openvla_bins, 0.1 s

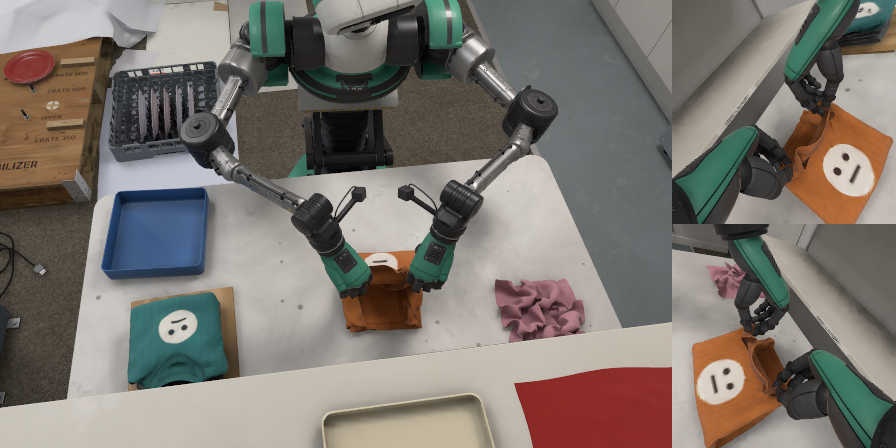R 40 116 1091, 1 36 93, 66 69 -28, 0, tips 17 48 121, 25 58 126, 4 53 123, -12 51 121, -27 52 110. L 169 108 1100, -5 37 93, 40 -84 36, 0, tips 17 -44 122, 19 -58 126, 3 -56 125, -13 -51 122, -28 -53 109. Base. Camera 1093, 2 -53 -85

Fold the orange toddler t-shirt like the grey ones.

129 135 130 131 127 127 0 128 128 128 128 128 128 128 128 128 128 128 128 128 128 128 129 135 131 131 128 128 0 128 128 128 128 128 128 128 128 128 128 128 128 128 128 128 128 128 128
